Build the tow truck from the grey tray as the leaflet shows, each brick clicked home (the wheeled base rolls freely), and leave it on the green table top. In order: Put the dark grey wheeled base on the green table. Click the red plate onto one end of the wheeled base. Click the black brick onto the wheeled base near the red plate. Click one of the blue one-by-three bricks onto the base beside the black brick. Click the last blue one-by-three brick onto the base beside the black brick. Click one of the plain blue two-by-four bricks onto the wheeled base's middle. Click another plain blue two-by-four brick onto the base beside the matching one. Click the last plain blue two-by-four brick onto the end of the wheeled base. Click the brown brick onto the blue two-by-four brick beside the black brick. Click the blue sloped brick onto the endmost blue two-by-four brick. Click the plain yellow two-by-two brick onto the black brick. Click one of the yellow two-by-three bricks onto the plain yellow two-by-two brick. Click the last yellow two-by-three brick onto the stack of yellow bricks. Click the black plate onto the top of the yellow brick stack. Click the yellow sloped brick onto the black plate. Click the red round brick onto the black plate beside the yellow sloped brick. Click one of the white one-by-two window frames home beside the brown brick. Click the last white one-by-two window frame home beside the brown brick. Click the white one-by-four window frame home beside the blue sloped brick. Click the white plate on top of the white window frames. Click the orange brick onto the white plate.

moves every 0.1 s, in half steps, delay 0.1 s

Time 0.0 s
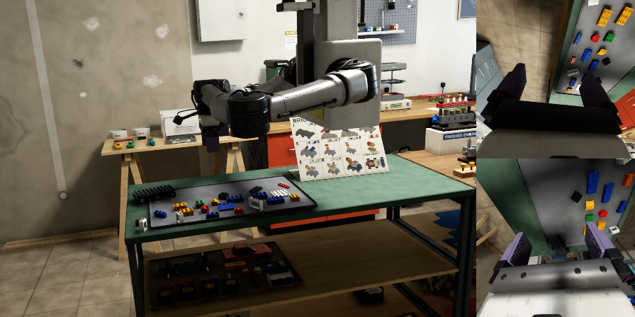C515 R478587689500600500523500403094e515560759 L474579594500600500477500597094e506541519

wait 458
L502506487500504500481
L505514471500510500500
L508524453500516500500
L510530438500522500500
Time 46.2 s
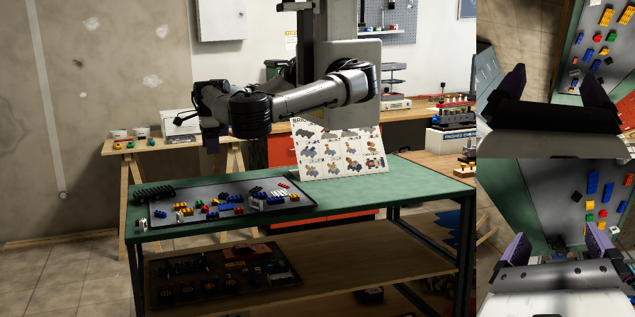C515 R478587689500600500523500403094e515560759 L475580591500600500480500598094e508541516

L513538422500526500500
L515542409500530500500
L516546405500532500500
L516546407500532500500
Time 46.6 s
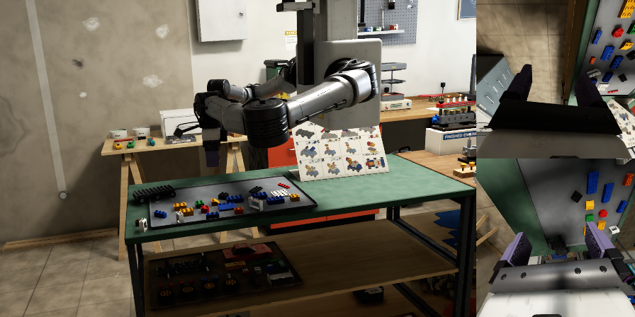C515 R478587689500600500523500403094e515560759 L477588575500600500498500600075e518545504

L516546407500532500500e566504445
L516546405500532500500e568500449
L516546405498532501500
L516546405498532501500
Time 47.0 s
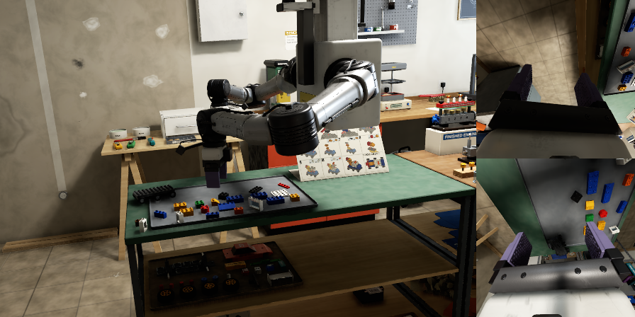C515 R478587689500600500523500403094e515560759 L481598555500600501522499598075e533546492

L514546407500532500500
L514546407500532500500
L514548407500532500500
L514550407500532500500
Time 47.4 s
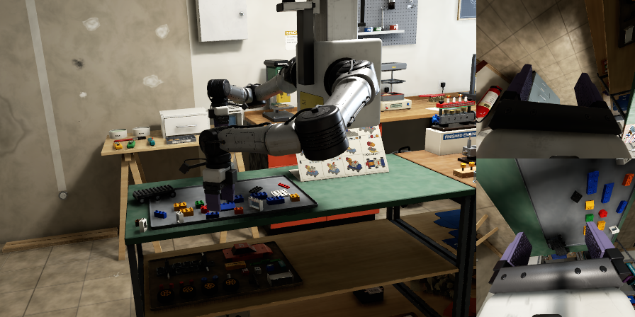C515 R478587689500600500523500403094e515560759 L484608535500600500544500590075e547547484

L515552409500532500500
L515552409498532501500e539498485
L515552409498530501500e534494487
L515550409500530500500e529500491
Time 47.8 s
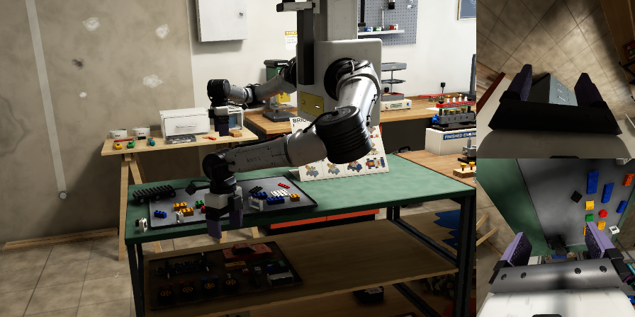C515 R478587689500600500523500403094e515560759 L488619515500600500564500577075e557548480

L515552409500530500500
L516552411500532500500
L515552409500532500500
L513552410500532500500
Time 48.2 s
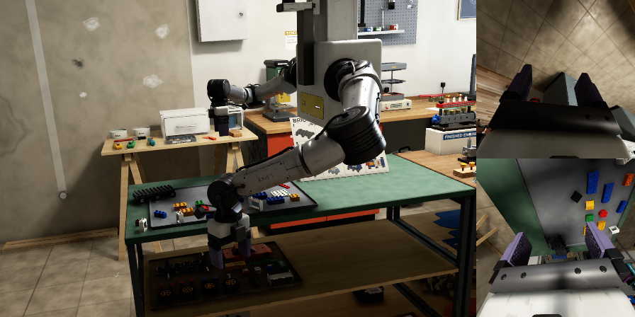C515 R478587689500600500523500403094e515560759 L491630496500600500580499560075e562549479

L513552410499530503500
L514554414499530503500
L512566427498526501500
L508578445500520500500
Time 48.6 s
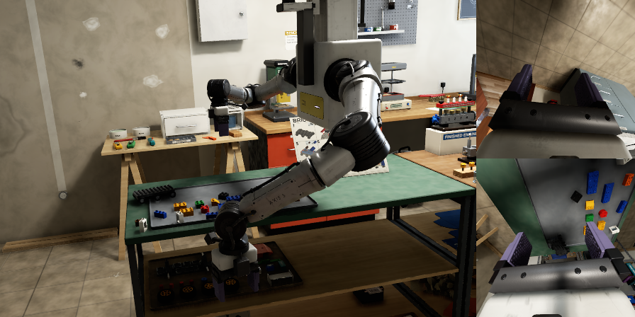C515 R478587689500600500523500403094e515560759 L494641477500600500591500541075e564553479

L503582472500512500500
L501578491e468540525
L500564500496500501500
L500546500494500500500
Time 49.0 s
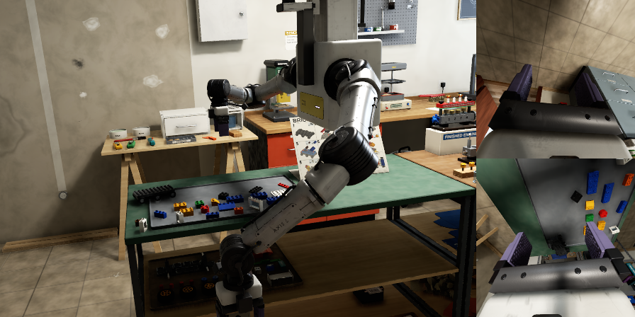C515 R478587689500600500523500403094e515560759 L495658469500600501595500532075e558562484

L500524500
hold
hold
hold
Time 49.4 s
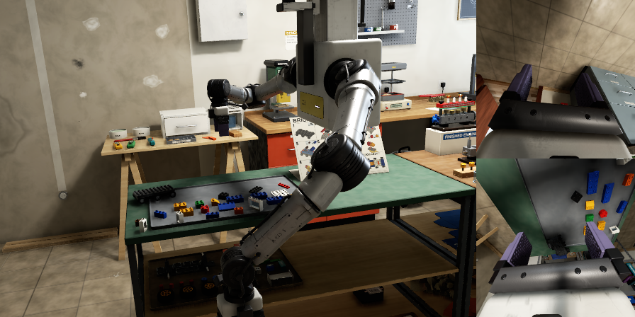C515 R478587689500600500523500403094e515560759 L495664469500600498595501532075e555565486

hold
hold
hold
hold
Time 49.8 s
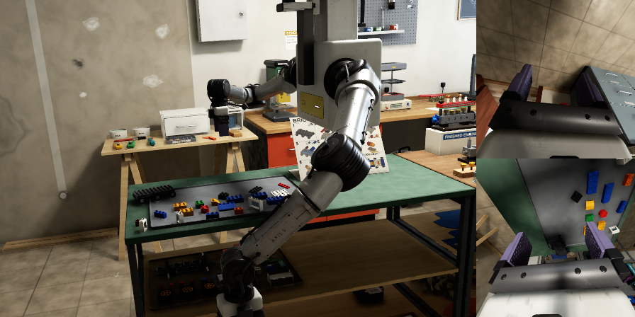C515 R478587689500600500523500403094e515560759 L495664469500600498595501532075e555565486

R500494500e500494500 L500494500e500494500
R500482500e500482500 L500482500e500482500
R500466500e500466500 L500468500e500466500
R500454500e498458501 L500454500e501456497
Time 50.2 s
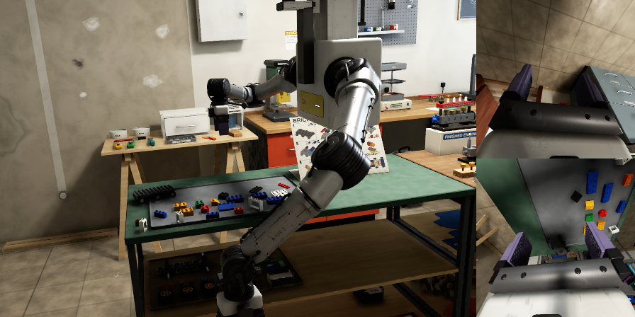C515 R478585689500600500523500403094e515558759 L495662469500600498595501532075e556564486

R500448500e497456499 L500448500e505452496
R500450500e497456499 L500450500e503454497
R500456500e500458500 L500456500e500456500
R500460500e500458500 L498460501e498458501
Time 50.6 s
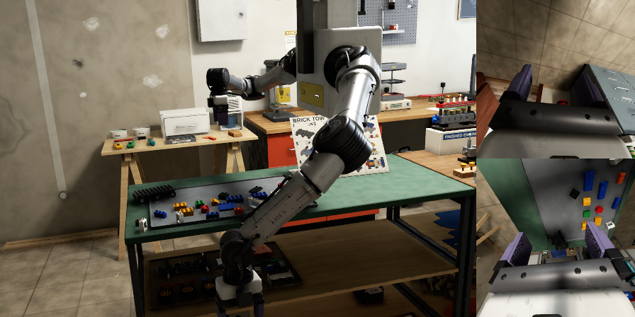C515 R478575689500600500523500403094e514549759 L495652469500600498595501532075e556554485

R500462500e500460500 L500462500e498462501
R500462500e500462500 L500462500e500462500
R500462500e500462500 L500462500e500462500
R500464500e500462500 L500464500e500462500
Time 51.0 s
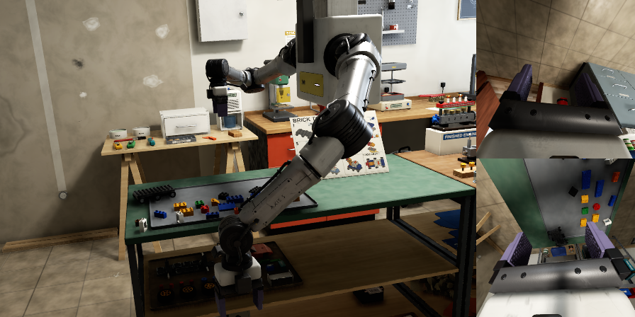C515 R478566689500600500523500403094e514541759 L495644469500600498595501532075e556545485

R500464500e500462500 L500464500e500464500
R500468500e502464499 L500468500e499466503
R500478500e504470501 L500478500e496474506
Re504484501
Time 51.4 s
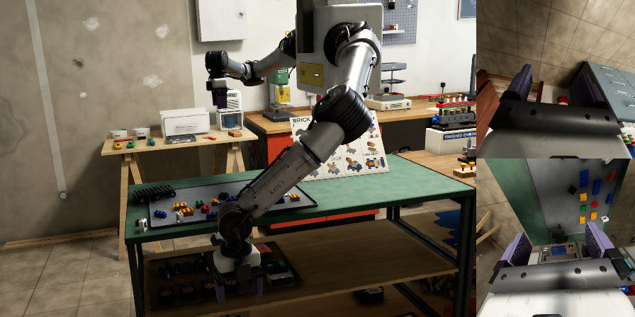C515 R478559689500600500523500403094e514533759 L495636469500600498595501532075e556537485

R500500500
hold
hold
hold
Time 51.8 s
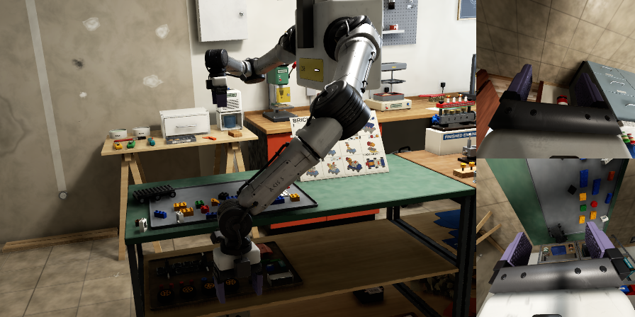C515 R478558689500600500523500403094e515531759 L495635469500600498595500532075e555536486

hold
hold
hold
hold
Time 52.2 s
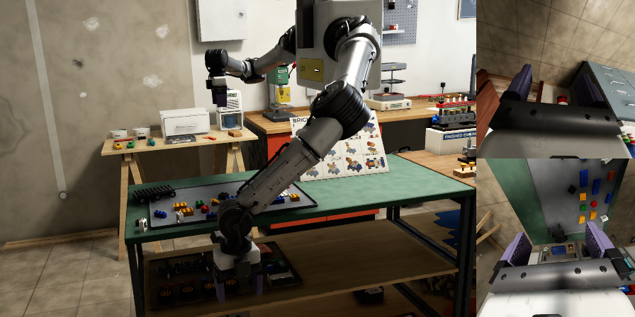C515 R478558689500600500523500403094e515531759 L495635469500600498595501532075e555536486

B500500499
B500500494
B500500486
B500500478
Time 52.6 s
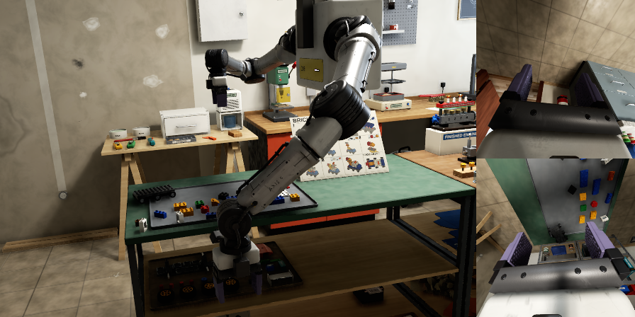C515 R479558689500600500522500402094e516531760 L494635469500600498595501531075e554536486

B500500471
B500500464
B500500456
B500500449
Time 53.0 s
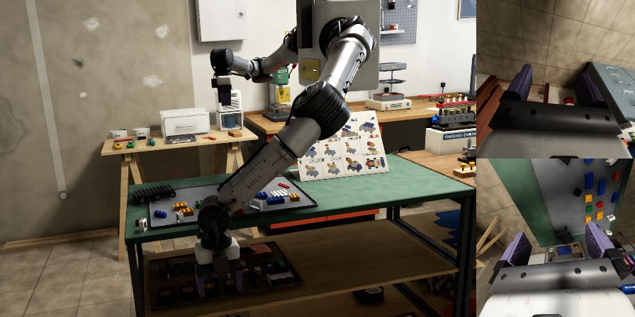C515 R484558697500600500514500401094e527531765 L482635477500600498597501524075e543536489

B500500443
B500500438
B500500433
B500500428
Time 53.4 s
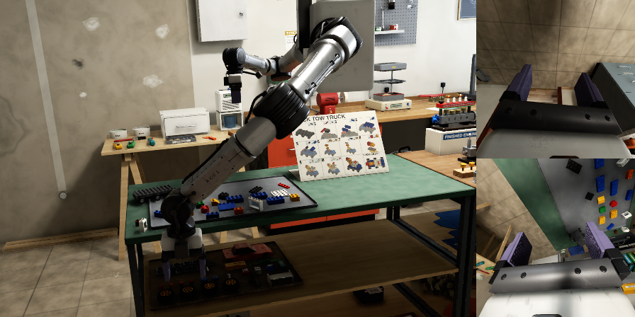C515 R497558712500600500498500400094e550531772 L458635496500600498600500507075e521536497

B500500424
B500500421
B500500418
B500500416
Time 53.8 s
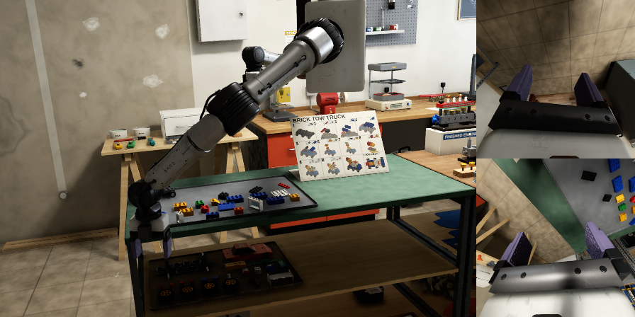C515 R518558729500600500476500403094e583531775 L432635526499600498599500485075e494536514

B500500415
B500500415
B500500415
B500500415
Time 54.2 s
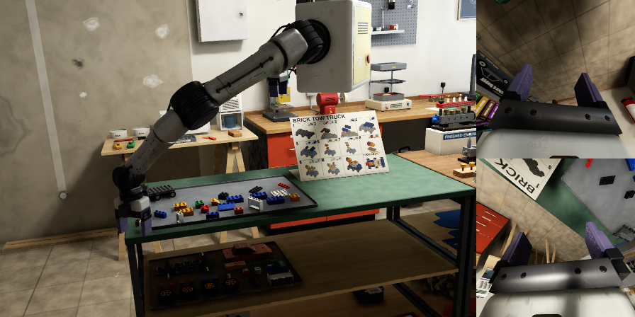C515 R545558742500600500452500412094e620531770 L412635566499600498592500461075e468536539

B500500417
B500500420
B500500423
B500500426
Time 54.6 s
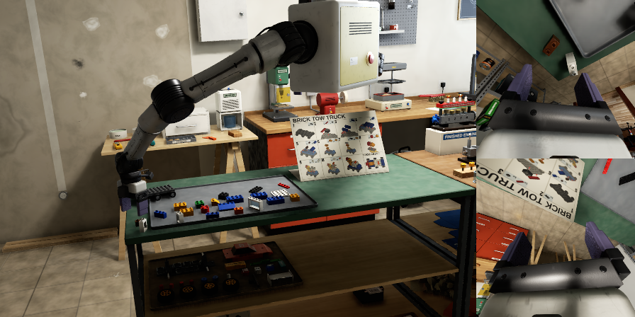C515 R574558747500600500432500427094e654531757 L402635610498600499580500440075e450536570

B500500430
B500500435
B500500441
B500500447
